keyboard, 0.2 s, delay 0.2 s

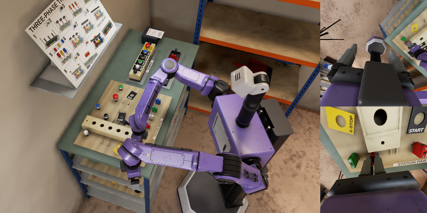R -78 1351 745, 0 100 0, 32 0 95, 11. L -77 1077 444, 0 100 0, -18 0 98, 94. Base. Camera 1397, 2 81 59, 100 -3 0

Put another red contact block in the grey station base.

R> d2 r35 w7 e2 x11
